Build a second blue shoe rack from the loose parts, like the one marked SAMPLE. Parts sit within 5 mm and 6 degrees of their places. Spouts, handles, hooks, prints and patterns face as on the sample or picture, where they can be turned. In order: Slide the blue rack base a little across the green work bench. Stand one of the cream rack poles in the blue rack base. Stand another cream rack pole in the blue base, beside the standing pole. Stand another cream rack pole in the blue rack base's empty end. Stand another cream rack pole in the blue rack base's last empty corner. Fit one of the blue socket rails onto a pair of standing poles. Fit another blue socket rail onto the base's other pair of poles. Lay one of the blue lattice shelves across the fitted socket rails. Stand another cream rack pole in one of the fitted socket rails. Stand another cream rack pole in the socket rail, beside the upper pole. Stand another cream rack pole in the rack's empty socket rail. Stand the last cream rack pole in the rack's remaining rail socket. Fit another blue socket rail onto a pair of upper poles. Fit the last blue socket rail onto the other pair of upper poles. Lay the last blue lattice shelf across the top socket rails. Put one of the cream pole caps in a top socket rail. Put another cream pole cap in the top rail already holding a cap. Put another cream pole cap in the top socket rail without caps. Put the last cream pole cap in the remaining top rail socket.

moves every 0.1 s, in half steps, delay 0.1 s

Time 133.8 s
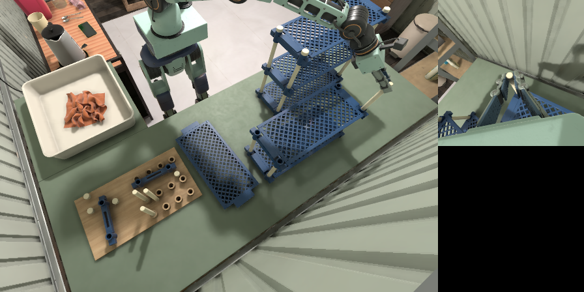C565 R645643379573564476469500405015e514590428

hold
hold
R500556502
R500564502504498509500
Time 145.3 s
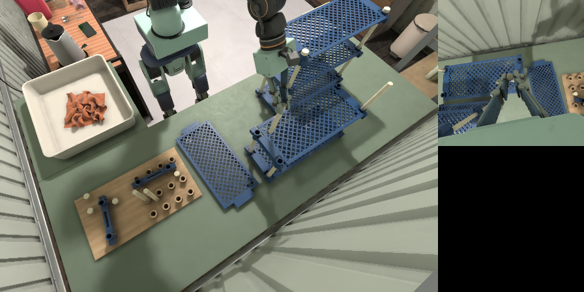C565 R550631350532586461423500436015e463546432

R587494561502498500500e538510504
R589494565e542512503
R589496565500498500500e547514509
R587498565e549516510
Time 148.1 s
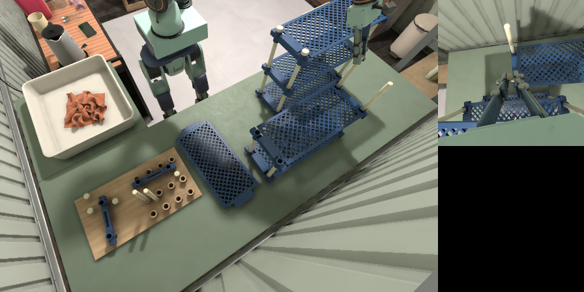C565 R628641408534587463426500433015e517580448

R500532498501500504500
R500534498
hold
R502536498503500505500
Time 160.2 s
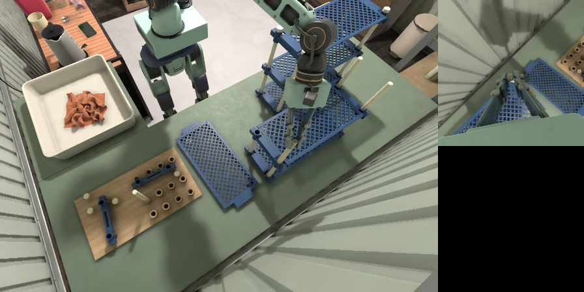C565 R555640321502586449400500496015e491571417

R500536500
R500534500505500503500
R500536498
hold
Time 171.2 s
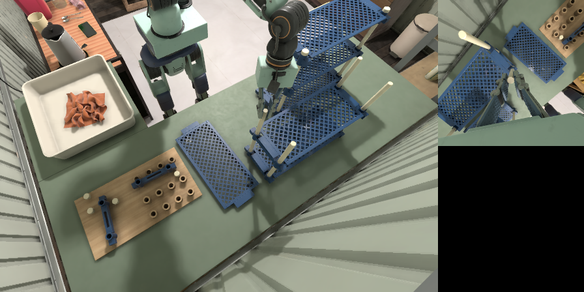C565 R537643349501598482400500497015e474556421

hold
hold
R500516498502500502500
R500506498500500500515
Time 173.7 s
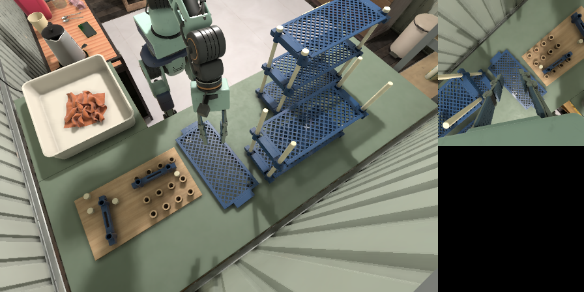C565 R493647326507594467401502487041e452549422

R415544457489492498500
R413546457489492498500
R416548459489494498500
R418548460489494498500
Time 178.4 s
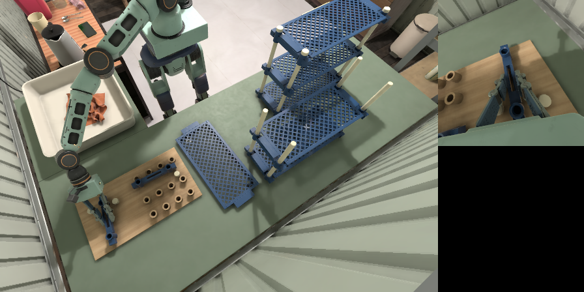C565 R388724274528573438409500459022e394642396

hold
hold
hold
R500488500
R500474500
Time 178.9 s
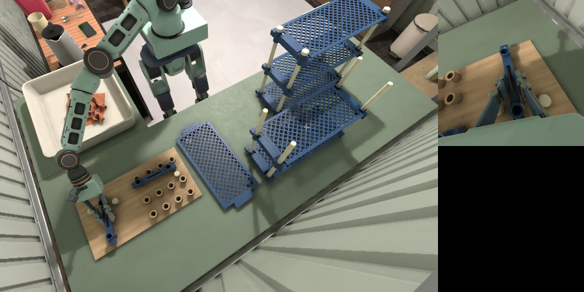C565 R388724274528573438409500459022e393642396

R498458500
R498450500
R500452500
R500464500
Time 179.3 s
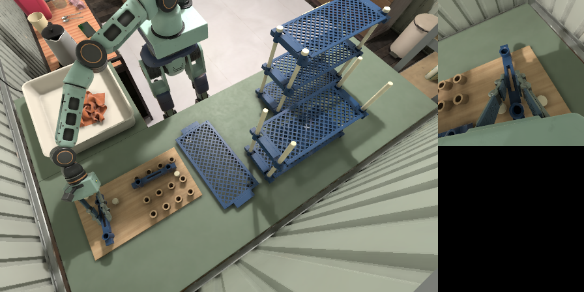C565 R388718274528573438409500459022e390634398

R500482500
R500494500
hold
hold
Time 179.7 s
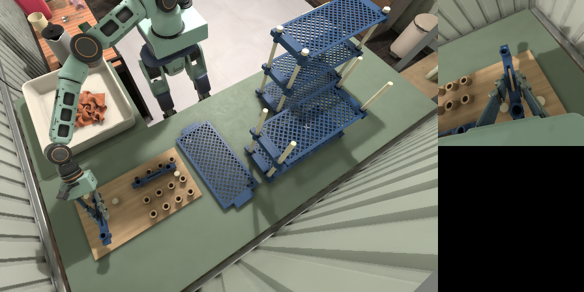C565 R388711274528573438409500459022e388630398

B500501500
B500505500
B500513500
B500521500
B500525500
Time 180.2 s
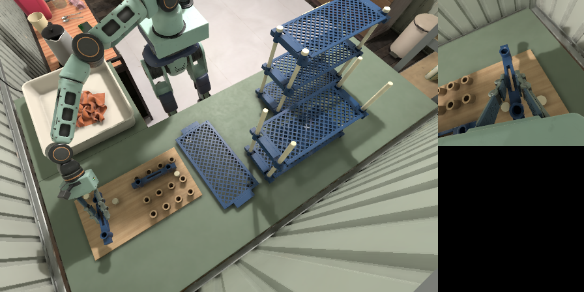C565 R390712276528573438409501459022e391631399

B500523500
B500517500
B500508500
hold
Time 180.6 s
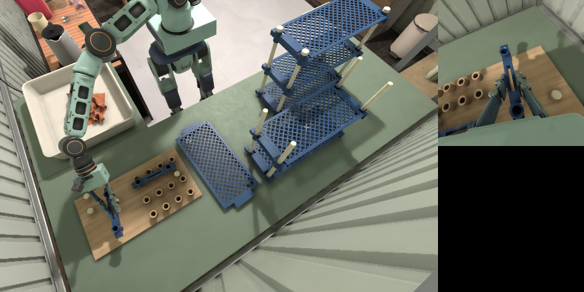C565 R399711281528573438409500459022e398630405

hold
hold
hold
hold
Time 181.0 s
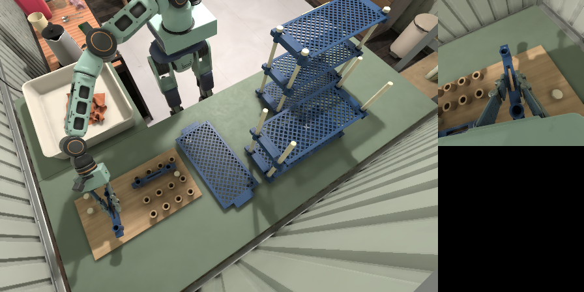C565 R398711281528573438409500459022e399630405

R517488505
R537474511
R559458518
R576448523
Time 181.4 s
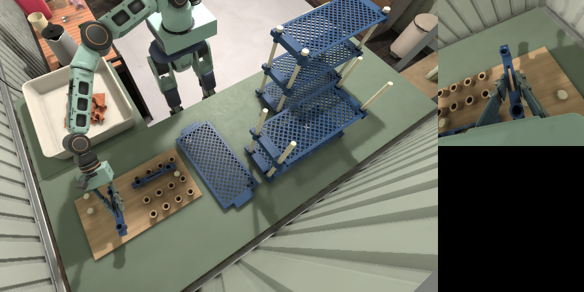C565 R404708282528573437409500459022e397625406

R585444527502498500500
R585446527502496500500
R589444526
R587444527500496498500
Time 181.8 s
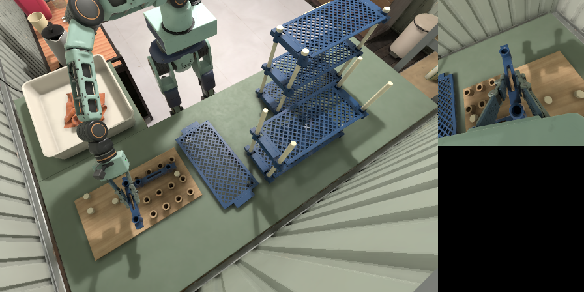C565 R422696288528573438409500458022e397605409

R589442526
R587444525502498500500
R587444525502496500500
R587442525
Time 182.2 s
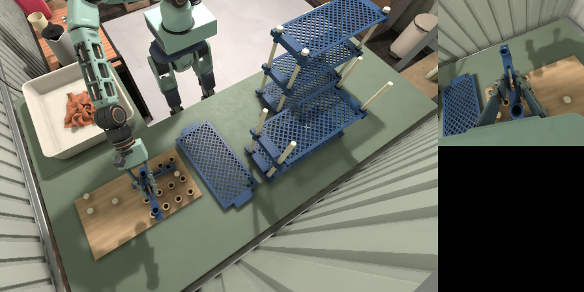C565 R442683294530573438410500457022e405588410

R585442525
R585446525500498500500
R589444526500496500500
R587442527
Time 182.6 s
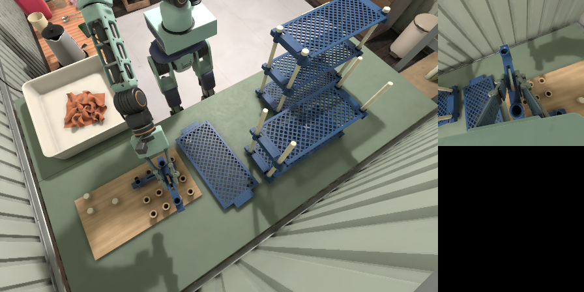C565 R461671299531573438411500455022e417573412

R587444525
R589444524502498500500
R587442525
R585442527500498500500
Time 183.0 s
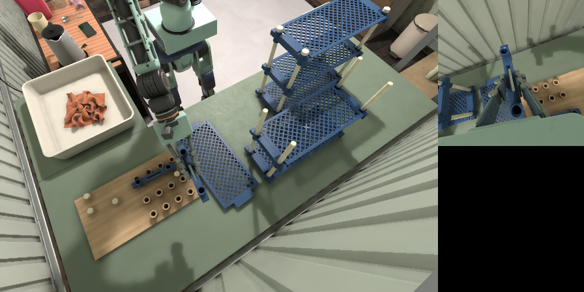C565 R481658305532573439411501454022e431561417

R587444527
R587446527500496500500
R588446528
R586450529500498500500
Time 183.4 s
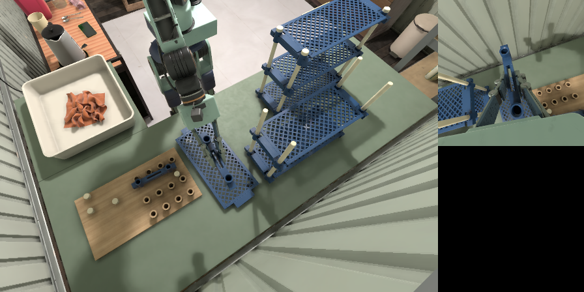C565 R500646311533573440412500453022e445553423

R591452534
R591456536500498500500
R589458536
R588462541500498500500
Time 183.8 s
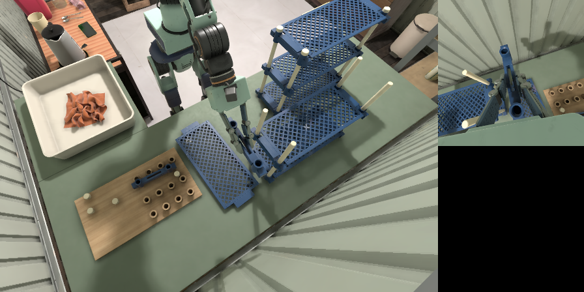C565 R520636319534573440413500451022e458548430

R591466544
R592470546498498500500
R592474548
R593476552500496500500
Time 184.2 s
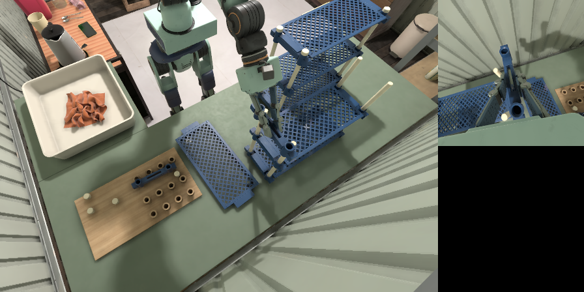C565 R540628328534573440413500450022e469545437

R591480552
R587486553
R590488557500498498500
R588490559
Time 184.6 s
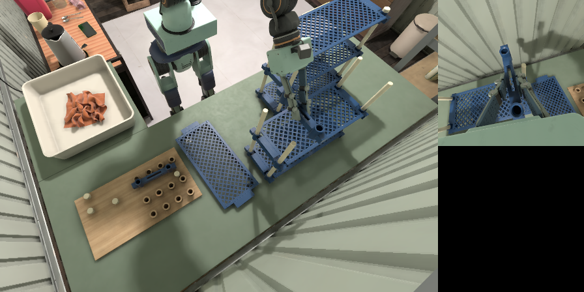C565 R560624340535573441414500449022e479545443

R586494559500498500500e536508515
R587496561
R586498559500498500500
R587498561500496500500
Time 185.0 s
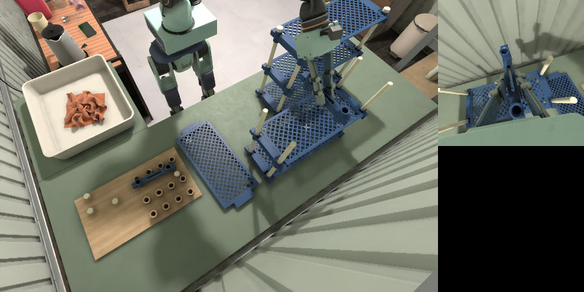C565 R579623354536573442415500448022e487547447

R585498562
R587496561500498498500
R586496559500498498500
R589496561
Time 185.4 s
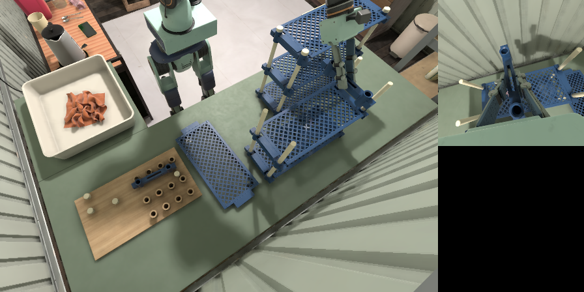C565 R598623367537573442415501447022e497551451

R589498563
R587500561
R587506561500498498500
R579514555
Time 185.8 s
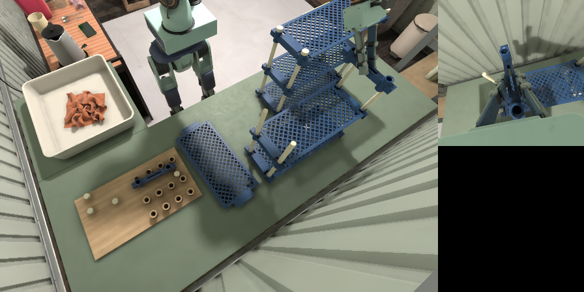C565 R618622381537573443416501446022e509558454

R558522541
R534524524
R512514510
R502504502
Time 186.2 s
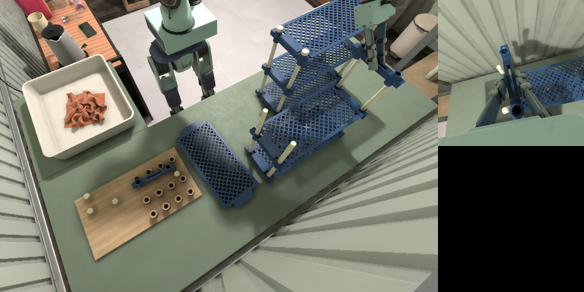C565 R629627389538573443416501446022e519567457

hold
hold
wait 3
R498498498
hold
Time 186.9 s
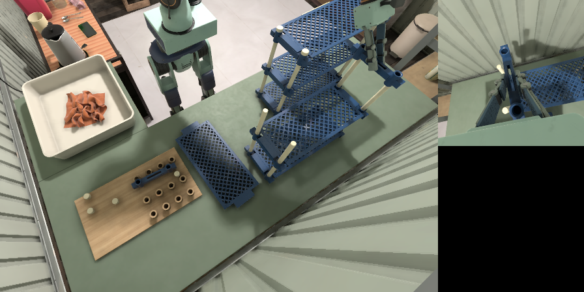C565 R629627389538573443416501446022e519567457

R498500500500500502500
hold
hold
R511500506
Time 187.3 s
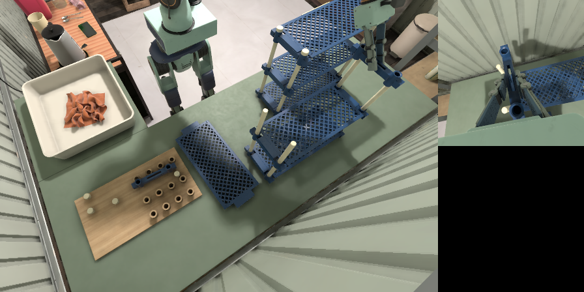C565 R628627389537573443416500446022e519567457

R523502513
R534508524
R538512527498500500500
R531514520
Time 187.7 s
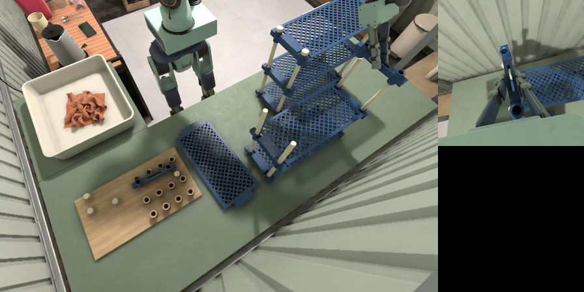C565 R634628393537573443416500446022e523571457

R516518507
R504512501
R500506502
R498504502
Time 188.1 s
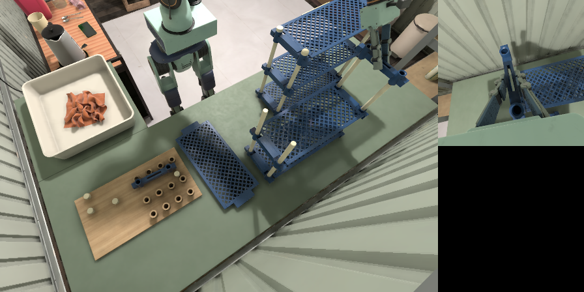C565 R637632394537573442416500446022e526576459

R500506500
R500508500
R500512500
R500520500
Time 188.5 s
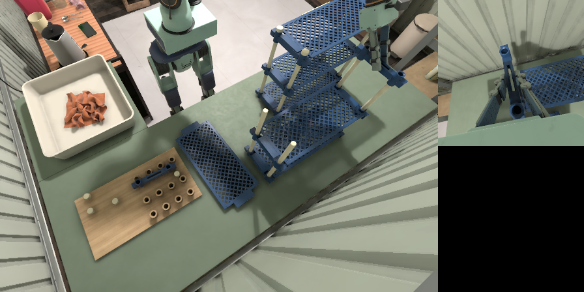C565 R637633395537573442416500446022e526576459

R500528500
R498532500500502502500
R498532502
R498532502503502504500
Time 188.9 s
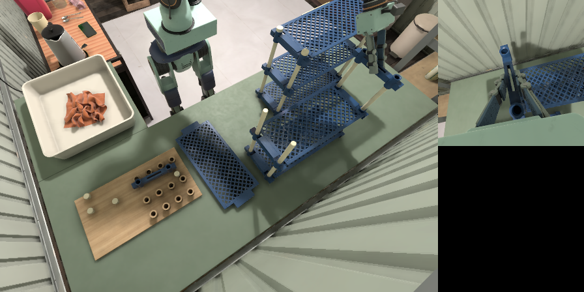C565 R637637395537573442416500446022e527577459

R498532500
R498532498503500504500
hold
hold
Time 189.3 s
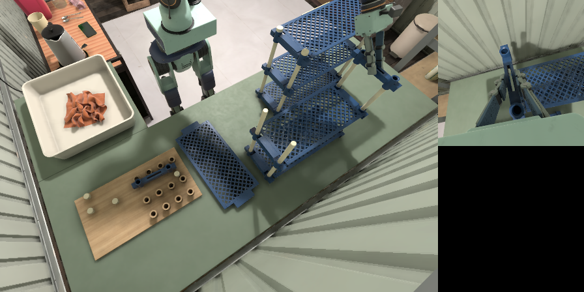C565 R637638395537573442416500446022e527577459

R500518500500500502500
R500508500500500500514
R500506500
R500504500
hold
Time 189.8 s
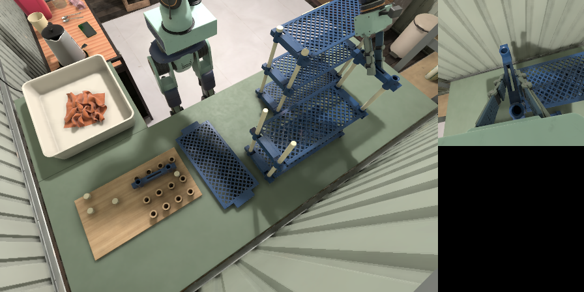C565 R637639395537573442416500446030e527577459

hold
hold
hold
R500486500
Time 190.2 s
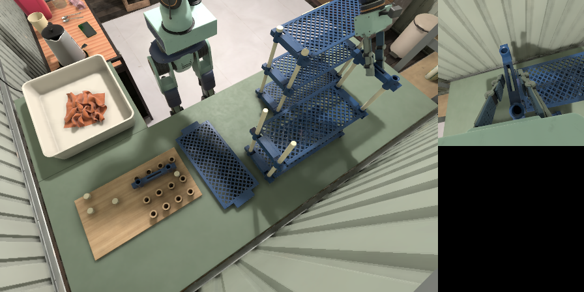C565 R637639395537573442416500446036e527576459

R500470498
R496460499
R489458496
R463470489500504500500
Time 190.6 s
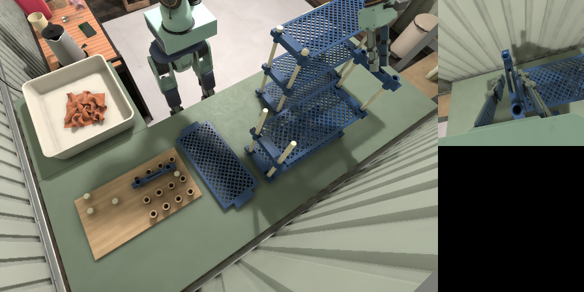C565 R636632395537573442416500446036e526575459

R433484483502506500505
R412498478504512499500
R402508474506518499500
R399518474506520501500e447450501
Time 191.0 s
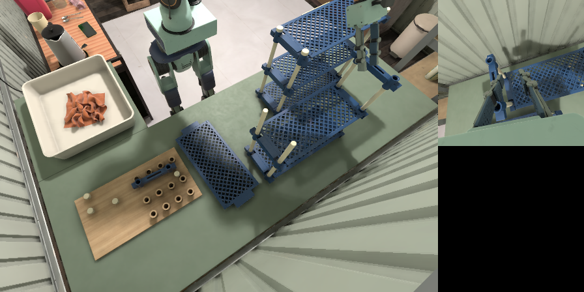C565 R620629390534573441412502452041e517564460

R398518472506522501500
R398518472506524499500
R398520472506522499500
R400520474506522501500
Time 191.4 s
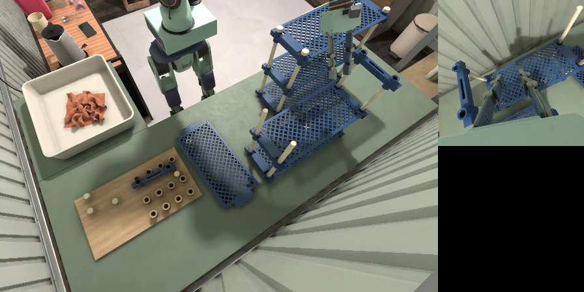C565 R598633384525576440406505467041e506553461

R400520470506524501500
R402520470508524500500
R400522470508522500500
R400522472506522499500
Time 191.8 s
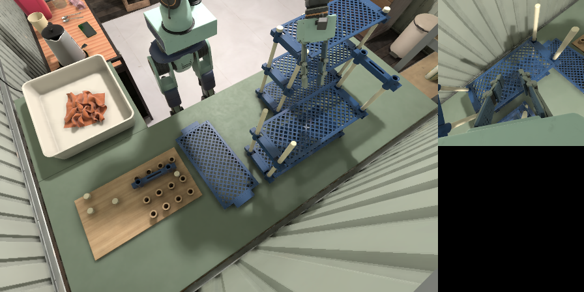C565 R576638378515579440402507484041e497548462

R402522472506524499500
R402524470506524501500
R401524468506522501500
R400526470506522499500
